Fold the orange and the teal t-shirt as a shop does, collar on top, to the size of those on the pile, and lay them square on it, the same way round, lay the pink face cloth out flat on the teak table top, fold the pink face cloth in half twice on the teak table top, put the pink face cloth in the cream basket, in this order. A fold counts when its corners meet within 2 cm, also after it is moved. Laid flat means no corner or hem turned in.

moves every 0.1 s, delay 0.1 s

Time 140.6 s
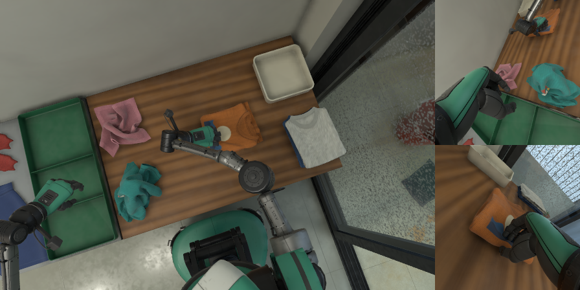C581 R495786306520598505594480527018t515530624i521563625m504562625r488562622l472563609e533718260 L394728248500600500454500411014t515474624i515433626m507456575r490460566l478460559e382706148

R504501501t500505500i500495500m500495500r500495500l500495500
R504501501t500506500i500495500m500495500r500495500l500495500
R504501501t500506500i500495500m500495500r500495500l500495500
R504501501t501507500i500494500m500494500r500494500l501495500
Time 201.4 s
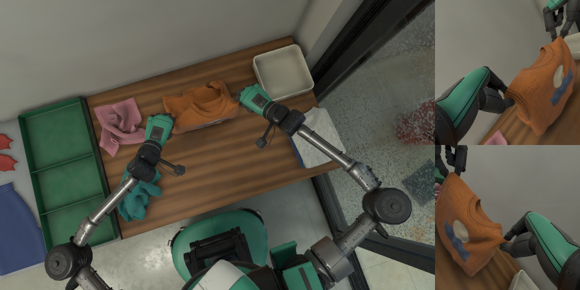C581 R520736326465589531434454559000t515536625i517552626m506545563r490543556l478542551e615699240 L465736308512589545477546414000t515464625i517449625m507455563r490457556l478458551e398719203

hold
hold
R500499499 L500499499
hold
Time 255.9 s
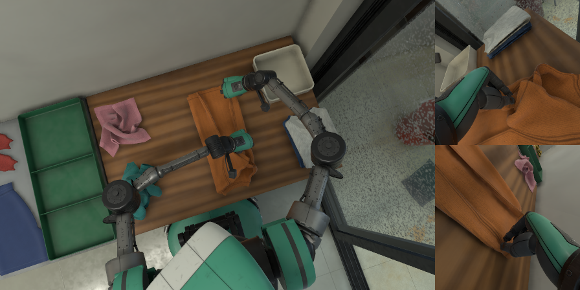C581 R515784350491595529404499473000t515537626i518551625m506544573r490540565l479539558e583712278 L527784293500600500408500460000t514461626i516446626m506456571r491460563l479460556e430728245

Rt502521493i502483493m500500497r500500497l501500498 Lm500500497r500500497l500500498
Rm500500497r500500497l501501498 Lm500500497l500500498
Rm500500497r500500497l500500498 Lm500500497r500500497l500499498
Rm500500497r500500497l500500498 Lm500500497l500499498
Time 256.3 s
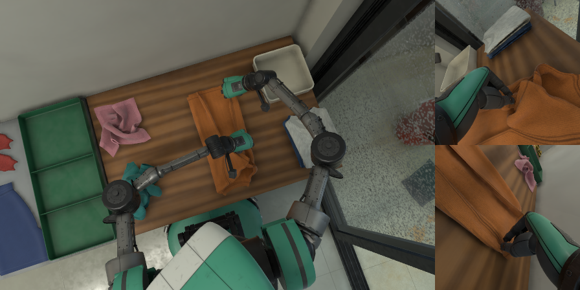C581 R515784350491595529404499473000t514537626i517550625m506544569r490540561l479540555e583712278 L527784293500600500408500460000t514461626i516446626m507456567r491460560l479460554e430728245

R499498500t503521493m500500497l500500498 L502496499m500500497r499499498l500499498
R496494499501500499500m500500497r500501497l500501498 L508487498500499500500l500499498
R493491498501501497500m500500497l500501498 L514478497500497500500m500499498
R493490497501501496500m500500497 L516474496500496500500r500499499e510484507
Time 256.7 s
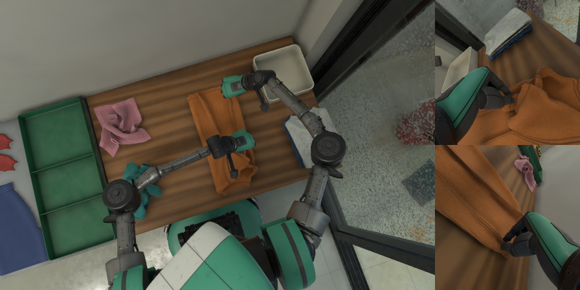C581 R514782350492595530404500473000t514537626i517550625m506544565r491541558l479540552e583711278 L529780293500600499409500460000t514461626i516446626m507456564r490459557l478458552e431727245

R494492497501501497500m500501498r499501499l500501499 L514477496500497500500
R496495499 L508487498r500498499
Rr499501499
R500500500r500502499
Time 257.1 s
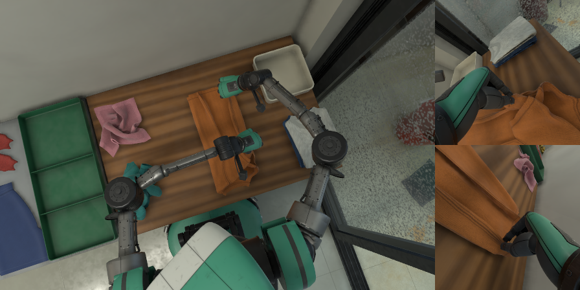C581 R512780349495595531403504474000t514537626i517550625m506545563r490541556l478541551e583708279 L534773291500600499410500456000t514461626i516446626m507455563r490458556l478458551e434722247

hold
hold
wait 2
R499499500500500499500 L509496499500498500500
R497498499 L518491497500495500500
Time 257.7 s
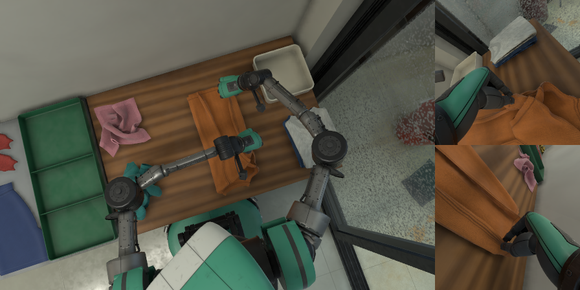C581 R513780349495595531403504474000t514537626i517550625m506545563r490543556l478541551e583708279 L534773292500600499410500456000t514461626i516446626m507455563r490457556l478458551e434722247

R496497499501500498500 L523485494500493500500
R496497499501501498500 L519482492500492500500
R495496499501501498500 L510479489498491500500
R495496499501501498500 L500478488496491499500
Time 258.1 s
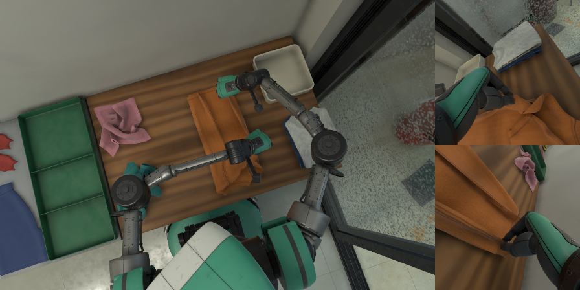C581 R511779349498595532403506475000t514537626i517550625m506545563r490543556l478541551e582707279 L542767289501600499415500448000t514461626i516446626m507455563r490457556l478458551e440720249

R495496499 L492479487496492499500
R496498499500501499500 L489483488496494499500
R498499499500500499500 L492490493497496500500
L497496497
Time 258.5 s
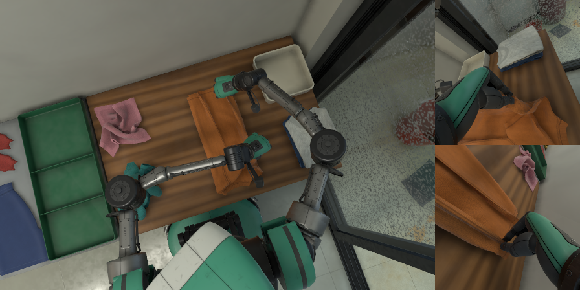C581 R509778348500595532403508476000t514537626i517550625m506545563r490543556l478541551e581706279 L539760284503600494421498439000t514461626i516447626m507455563r490457556l478458551e437717249

hold
hold
hold
R500499500
Re498496501
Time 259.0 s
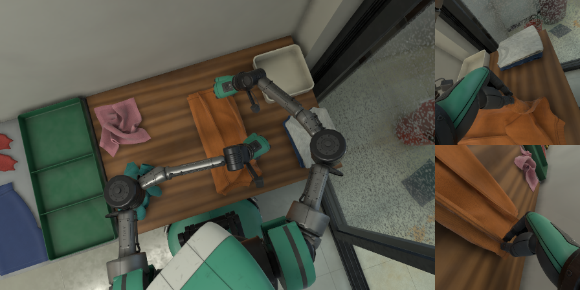C581 R509778348500595532403509475000t514537626i517550625m506545563r490543556l478541551e581706279 L539760284502600493421497438000t514461626i516447626m507455563r490457556l478458551e436716249

hold
hold
hold
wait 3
R499500500 L497499497499499500500
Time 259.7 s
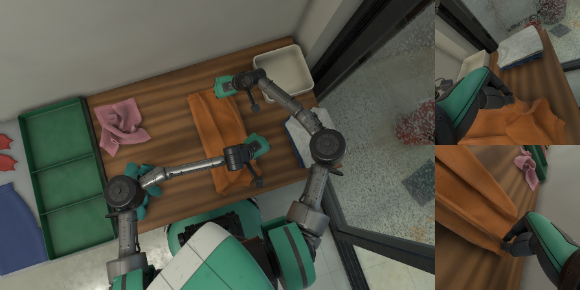C581 R510778348500595532403509475000t514537626i517550625m506545563r490543556l478541551e581705279 L539760284502600493421497438000t514461626i516447626m507455563r490457556l478458551e436716249

R498500499501501499500 L493498495498497501500
R496500499501501498500 L490498493498496501500
R496499499501501498500 L489498492497495502500
R496499499501501498500 L487499491497495502500e491494499
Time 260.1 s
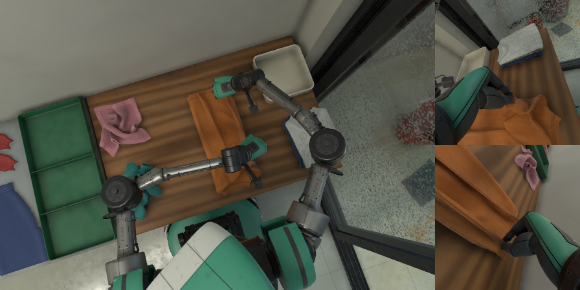C581 R509778348502594533403510476000t514537626i517550625m506545563r490543556l478541551e580704280 L536759282501600491424495435000t514461626i516447626m507455563r490457556l478458551e434716249

R496500499502501498500 L485499491496494503500
R496501499502501498500 L483499490496494503500
R496501499502500498500 L482499491495493503500
R495501499501500498500 L480501492495493503500
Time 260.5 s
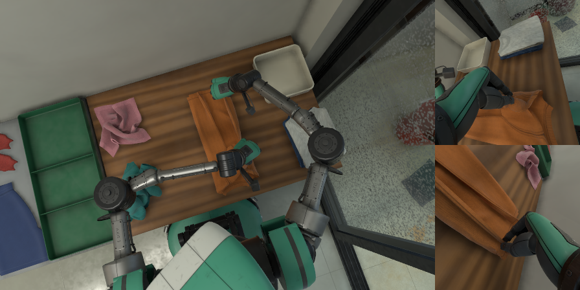C581 R507778348505594535403514478000t514537626i517550625m506545563r490543556l478541551e579703280 L529759278499599486430489430000t514461626i516447626m507455563r490457556l478458551e430714248

R495501499501501498500 L479504493495492503500
R496502499501501498500 L477508493495492504500
R496503499502501499500 L477512493494492504500
R497504499502500499500 L478515493494492503500
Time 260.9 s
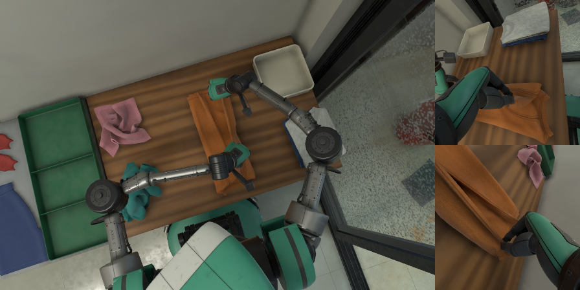C581 R506779348508593536404517479000t514537626i517550625m506545563r490543556l478541551e578702281 L520761275496598479439481423000t514461626i516447626m507455563r490457556l478458551e424714246

R497504499501500499500 L480517494495493503500
R498503499501500499500 L482518495496494502500
R498503499 L485518496497495502500
R498503500 L487517497499495501500e491503495
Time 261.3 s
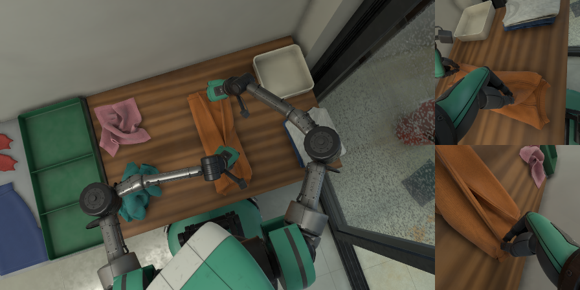C581 R505780347509592538404518480000t514537626i517550625m506545563r490543556l478541551e577702281 L513768273496596473447475419000t514461626i516447626m507455563r490457556l478458551e419717244

R498503500 L489516497500496501500
R499502500 L490516498500497501500
R499502500 L492516498499497501500
R499502500 L494514498499497500500
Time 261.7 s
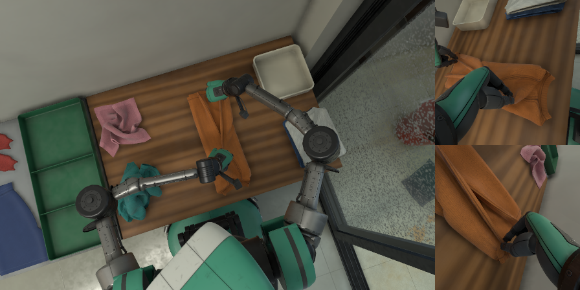C581 R504782347509592538404518480000t514537626i517550625m506545563r490543556l478541551e576702281 L508775272496596472452474416000t514461626i516447626m507455563r490457556l478458551e416719242

L496511498500498500500
L498506499
R500500499 L499503499
hold
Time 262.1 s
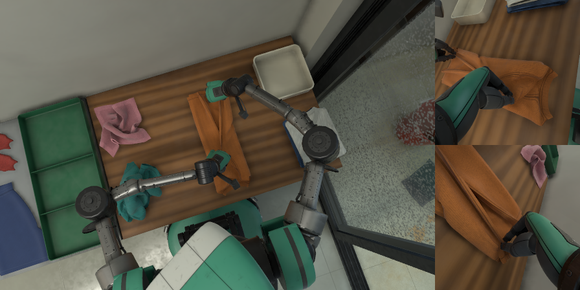C581 R504782347509592538404518480000t514537626i517550625m506545563r490543556l478541551e576703281 L507779272497596472454473415000t514461626i516447626m507455563r490457556l478458551e414721241

hold
hold
L500499500500499500500
hold
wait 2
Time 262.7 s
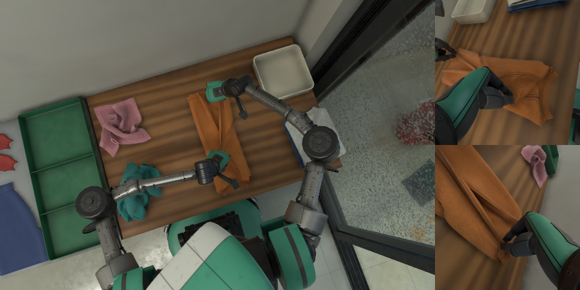C581 R504782347509592538404518480000t514537626i517550625m506545563r490543556l478541551e576703281 L507779272497596472455473415000t514461626i516447626m507455563r490457556l478458551e414721241

L500500499
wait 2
R501499501 L503497500
R504498501 L507493502501500499500
R506496502499500501500 L511489503503500499500
R508496503499500502500 L514488504504500498500
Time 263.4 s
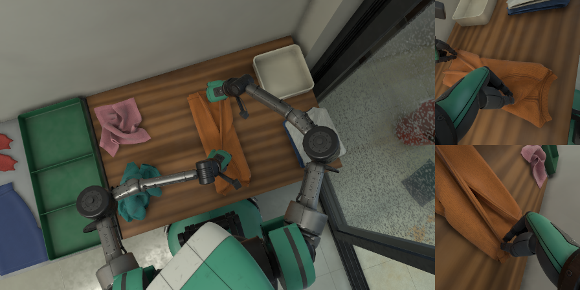C581 R505782347509592538404518480000t514537626i517550625m506545563r490543556l478541551e576703281 L508777273497596473454474415000t514461626i516447626m507455563r490457556l478458551e415721241

R508497503499499502500 L517490504504500498500
R509499502500499502500 L519494505505499497500
R509499502500499502500 L520497505506499497500
R509500503499499503500 L519500505506499497500e512500505
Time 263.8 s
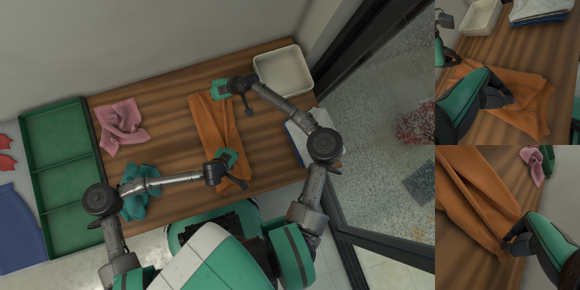C581 R508781348506593537403515479000t514537626i517550625m506545563r490543556l478541551e579704280 L515774275501598479454482413000t514461626i516447626m507455563r490457556l478458551e419720243

R508500503 L517501504505499497500
R507501502499500502500 L514501504505499497500
R504501501 L510501502
hold
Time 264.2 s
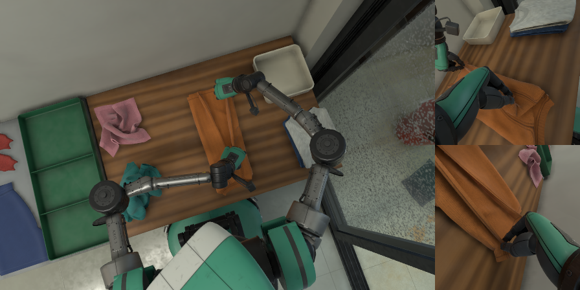C581 R511781349503593536403512478000t514537626i517550625m506545563r490543556l478541551e581706279 L522774277505599486455490412000t514461626i516447626m507455563r490457556l478458551e424721245

hold
hold
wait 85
L501498500501501500500
R500499500 L507492502503503499500
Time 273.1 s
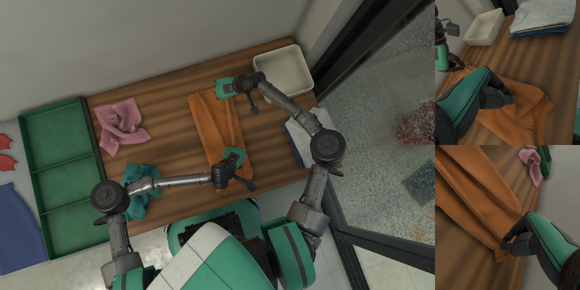C581 R511781349503593536403512478000t514537626i517550625m506545563r490543556l478541551e581706279 L523774277505599486455490411000t514461626i516447626m507455563r490457556l478458551e424721245

R500499500500499500500 L514485504505506498500
R501499500500499501500 L521480507507508498500
L525480509508510497500
R501499500500500501500 L529486510509512496500
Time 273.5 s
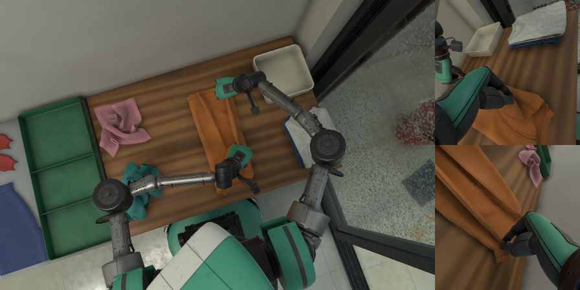C581 R511781349502593536403511477000t514537626i517550625m506545563r490543556l478541551e581706279 L529769279506600493447497415000t514461626i516447626m507455563r490457556l478458551e427720246

R501499500 L531495510511513496500e517499505
R501499501500500501500 L531504510512513496500e518502504
L530510510511513497500e518513501
R501499500500499501500 L526515510508512497500e517524498
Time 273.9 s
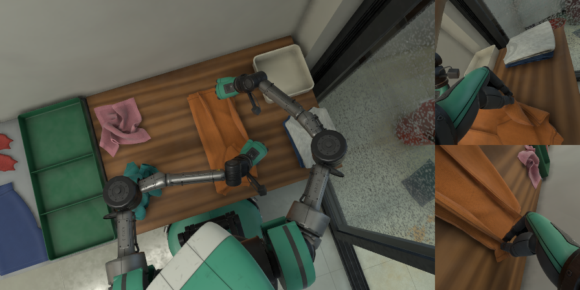C581 R511781350501593536403510477000t514537626i517550625m506545563r490543556l478541551e582707279 L541767284510599506433511427000t514461626i516447626m507455563r490457556l478458551e434719248

R501499500 L522518508506510498500e515529495
R501499500499500501500 L516520507503508498500e513527494
L512519505501506499500e510519495
L506514502500504499500
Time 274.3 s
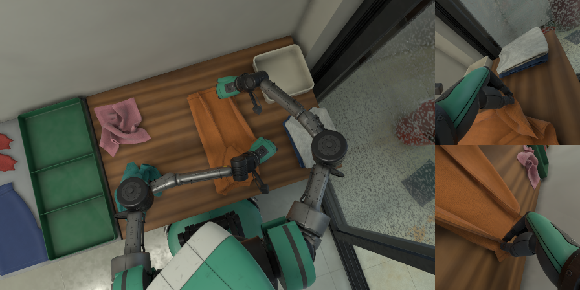C581 R512781350500594535403509476000t514537626i517550625m506545563r490543556l478541551e582707279 L549775287513599510424517438000t514461626i516447626m507455563r490457556l478458551e441728247

hold
hold
L499499500
hold
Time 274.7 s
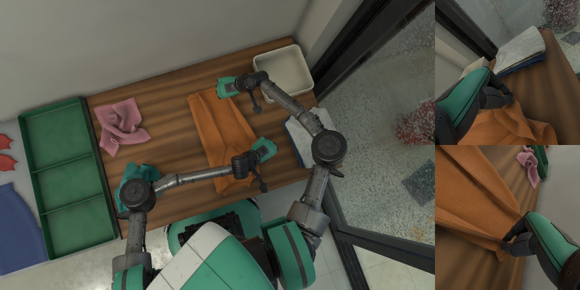C581 R512781350500594535403509476000t514537626i517550625m506545563r490543556l478541551e582707279 L550777288514598510422517440000t514461626i516447626m507455563r490457556l478458551e442731246

hold
R500500500 L495497498498498502500
R499500500501500499500 L490494496496496503500
L486491494494495504500
R498500499501500499500 L483491493492494505500
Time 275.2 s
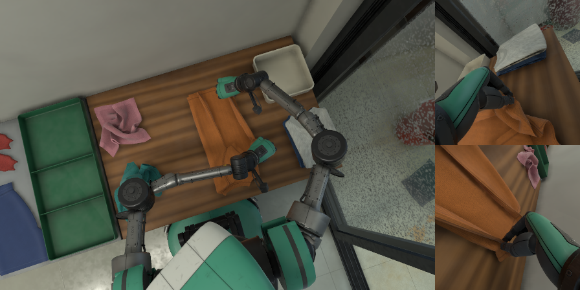C581 R512781350500593536403509476000t514537626i517550625m506545563r490543556l478541551e582707279 L548776287511599507424514436000t514461626i516447626m507455563r490457556l478458551e441730246

R498500499500501498500 L480492493491493507500
R497500499500501498500e495493502 L478494492490493507500
R497500499501501498500e496494502 L477497491489492507500
R497500499501501498500 L475500491488490508500
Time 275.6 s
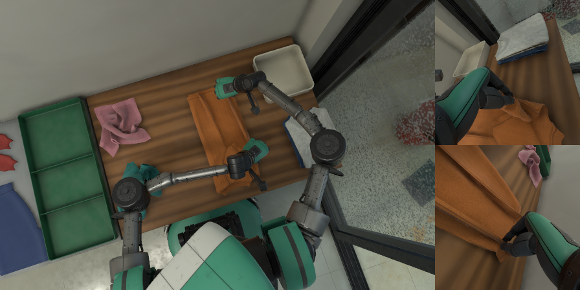C581 R511781350503593536403512477000t514537626i517550625m506545563r490543556l478541551e581706279 L539773283503600495430499428000t514461626i516447626m507455563r490457556l478458551e438727247

R496501498 L474501491488489508500
R496501499501500498500 L475502491488490507500
R497501499501501498500 L476504492489491506500
R497500499501501497500 L478506494490492505500e491498498
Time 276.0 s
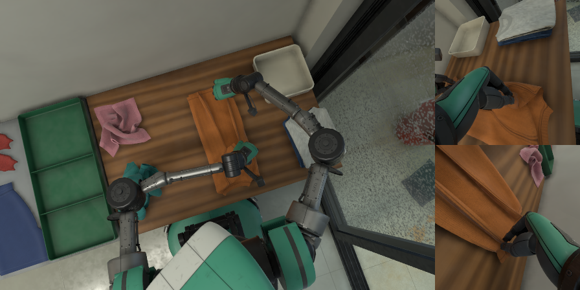C581 R509782349506593537404515478000t514537626i517550625m506545563r490543556l478541551e580705280 L529774279495598479442480421000t514461626i516447626m507455563r490457556l478458551e434726247

R497501499 L481508495492492504500e491499498
R497501499500500498500 L483510496494493503500
R499502499 L486511496495495502500
R499500500501501499500 L490508496496496502500
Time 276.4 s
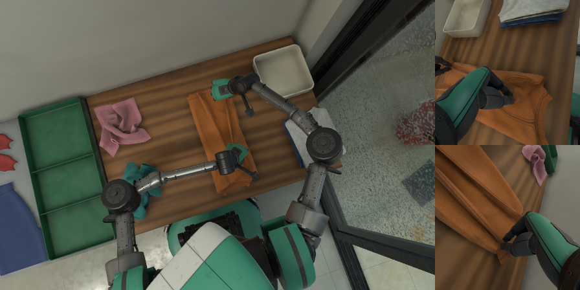C581 R509782349509592537404517479000t514537626i517550625m506545563r490543556l478541551e579704280 L521777277494595469452470418000t514461626i516447626m507455563r490457556l478458551e431726246

L494505497
hold
R500500499
hold
R500500500
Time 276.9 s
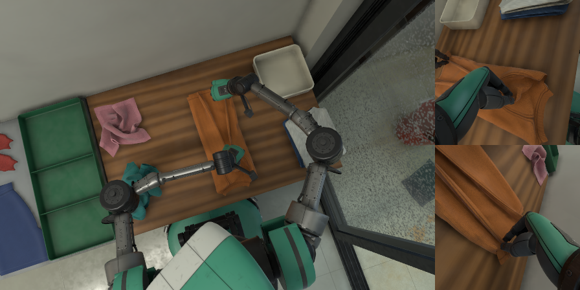C581 R508782349509592538404518480000t514537626i517550625m506545563r490543556l478541551e578703280 L519779276493594466455467417000t514461626i516447626m507455563r490457556l478458551e429727245

hold
Ri503484493 Lt503479493
R498499500t502513496i501492497m500499503r500499502l500500501 L500499499t502488496i502511496m500501503r500501502l500501501
R497500499t501500498i499506500m500498507r500498506l501498506 L499499497t502501498i500497499m500501506r500502507l501502505
R496500499t501492499i498516501m500500508r500496507l501498507 L498500496t501509498i498487500m500501510r500502508l500501505
R497500499t501490499i498514499m500500506r500498507 L498500496t501511498i498487499m500501509r500501507l500501504
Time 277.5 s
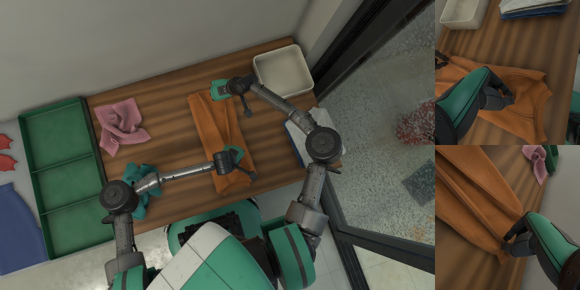C581 R508782348509592538404518480000t514537625i516554625m506543568r490541560l479540555e578703280 L519779275493594466455467417000t514462625i516445626m507456567r490459561l479460554e429727245

R497499499t501491500i499511500m500500502l500499504 L498500497m500500505
R497499499i500503500m500500502l500500502 L498499497t500504500i500497500r500500502l500500502
R496500499t500499500m500500502r500501502l500500501 L498500497
R497500499 Ll500500502
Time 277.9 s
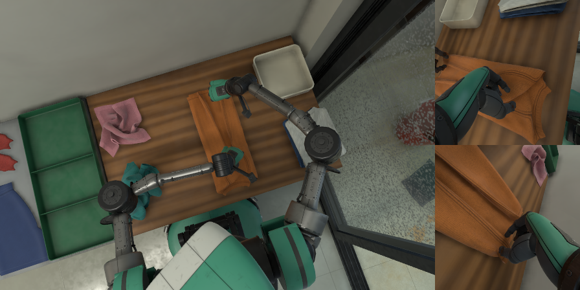C581 R506782348509592538404518480012t515528624i515566626m507544572r490540565l479539560e577703281 L518779274493594466455467417012t515472624i515434625m507456574r490460566l478460557e428727245

R498500499m500500502 L499500498
hold
hold
Ll501501501
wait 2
L501499500
hold
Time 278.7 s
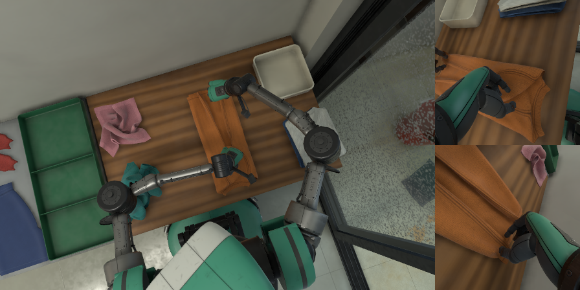C581 R506782348509592538404518480012t515528624i515566626m507544575r490541566l479539560e577703281 L518779273493594466455467417012t515472624i515434626m507456574r490460566l479461560e427727244

hold
L500500500
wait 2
R496498502 L496500498
R490496504 L489500497
R487493504499500500500 L483500496
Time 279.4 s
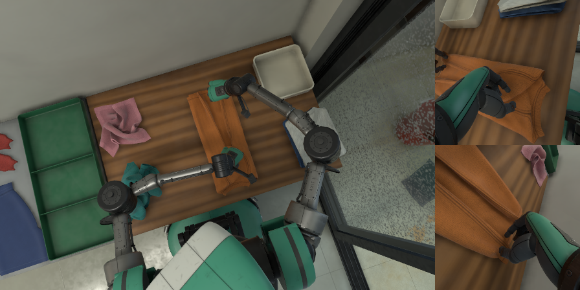C581 R505782348509592538404518480012t515528624i515566626m507544575r490541566l479539560e576703281 L517779273493594466455467417012t515472624i515434626m507456574r490460566l479461560e427727244

R489488502497500502500 L479499495
R493480499495500504500e498494500 L478497493501500499500
R499472495492501507500 L478494493504500498500
R501468490491504507500 L479486493508499498500
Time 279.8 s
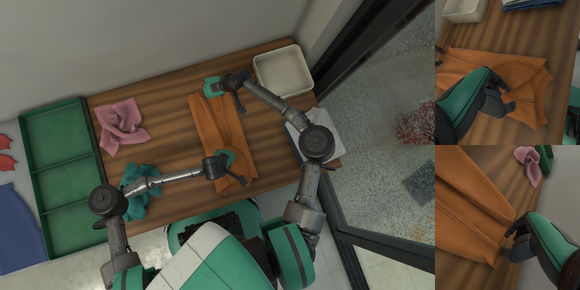C581 R501778349507594534403515479012t515528624i515566626m507544575r490541566l479539560e573703282 L510778272494594467455467417012t515472624i515434626m507456574r490460566l479461560e419727241

R501471485491509506500 L480477493510499497500e472488487
R501475479492514504500 L478473493511499497500
R502477472492517503500 L474475493510500498500
R504479464492518503500 L470480493508500499500
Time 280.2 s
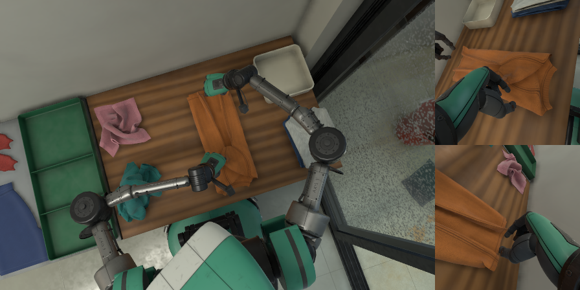C581 R501766343502597523401504489012t515528624i515566626m507544575r490541566l479539560e579698279 L501771270498598479455481413012t515472624i515434626m507456574r490460566l479461560e408724236

R505481458492518503500 L467482495507500499500
R506484454493517502500 L465483496506500499500
R506486451493516502500e531494479 L464485496506500500500
R506489450493515502500e532505479 L464488497506500500500
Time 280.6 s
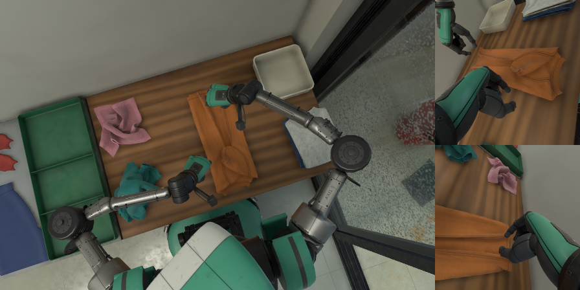C581 R503759327502599512401500513012t515528624i515566626m507544575r490541566l479539560e591690272 L488763268500599490454491411012t515472624i515434626m507456574r490460566l479461560e395721225

R507493451493514502500e529511480 L465491497505500500500
R507495456494512501500e524506481 L469492498504500500500
R506498461495510501500e517502484 L473494498504500500500
R503498473497507501500e511501489 L481496499
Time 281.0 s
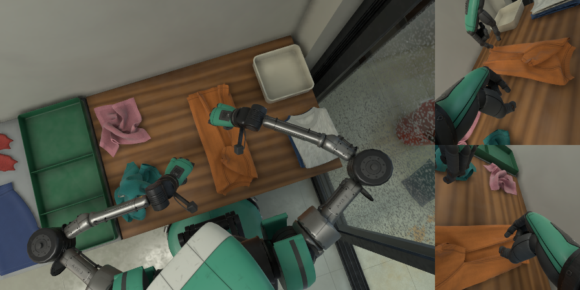C581 R506756307501600503405500532012t515528624i515566626m507544575r490541566l479539560e603693264 L474759267500600498454498411012t515472624i515434626m507456574r490460566l479461560e385718212

R501499487 L491498500
R501500497499501500500
hold
hold
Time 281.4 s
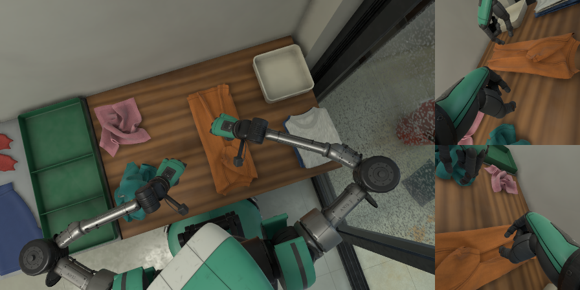C581 R506756300500600501407499538012t515528624i515566626m507544575r490541566l479539560e606693261 L469758267500600500454500411012t515472624i515434626m507456574r490460566l479461560e382717206

B499499500
B495495500
B487488500
B478480500
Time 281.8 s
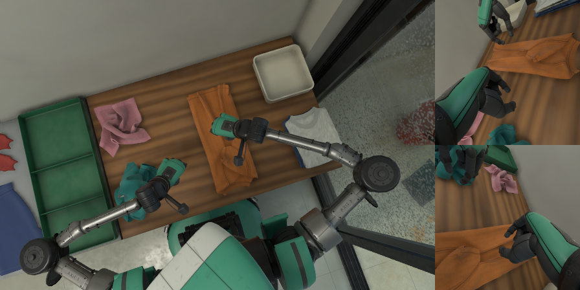C581 R507756300500600500407500538012t515528624i515566626m507544575r490541566l479539560e607693260 L470758267500600500454500411012t515472624i515434626m507456574r490460566l479461560e383717206

B471473500
B466468500
B463465500
B463465500
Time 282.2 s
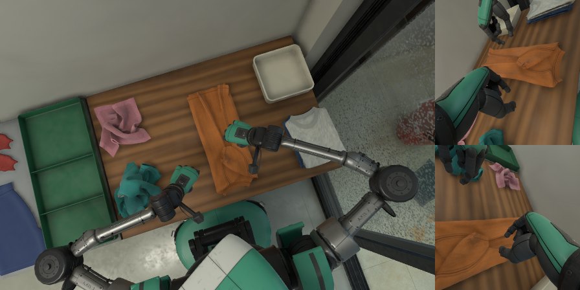C581 R520756292500600500407500538012t515528624i515566626m507544575r490541566l479539560e620693253 L483758259500600500454500411012t515472624i515434626m507456574r490460566l479461560e395717199

B465467500
B470472500
B476478500
B484485500
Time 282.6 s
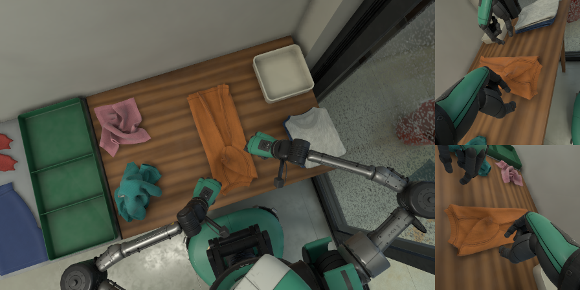C581 R537756283500600500407499538012t515528624i515566626m507544575r490541566l479539560e637693244 L500758250500600500454500411012t515472624i515434626m507456574r490460566l479461560e412717190

L497501501
hold
hold
hold
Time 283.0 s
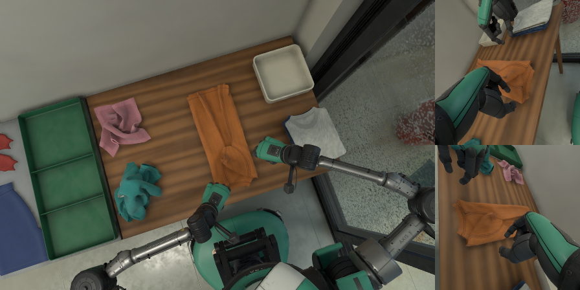C581 R542756280499600500407499538012t515528624i515566626m507544575r490541566l479539560e642693241 L505758247500600500454500411012t515472624i515434626m507456574r490460566l479461560e417717187

hold
hold
hold
R499500500
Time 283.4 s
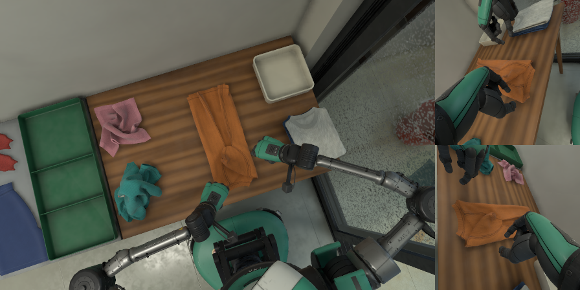C581 R542756280500600500407500538012t515528624i515566626m507544575r490541566l479539560e641693241 L505758247500600500454500411012t515472624i515434626m507456574r490460566l479461560e417717187

hold
hold
hold
R497511493500502500500t500498500i500502500e499507503 L500511504500499500500t500502500i500498500
